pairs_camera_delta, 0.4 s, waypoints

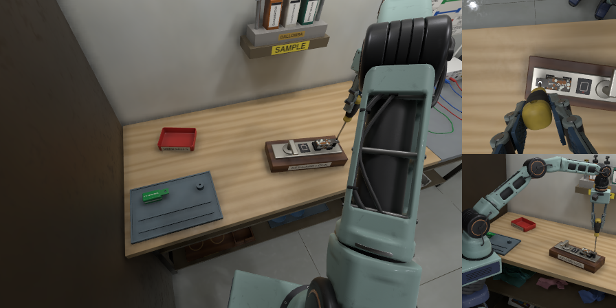R 405 -166 742, 4 65 76, -87 39 -29, 31. Base. Head 12 51. Camera 735, 0 -63 -78

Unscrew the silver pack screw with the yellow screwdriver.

position x=-1 y=+4 z=+0 rotation rx=-0.3 ry=-32.3 rz=-39.7 grip=-31 | base forward=+0 left=+0 turn_left=+0.0 | head pan=-0.1 tilt=-0.1
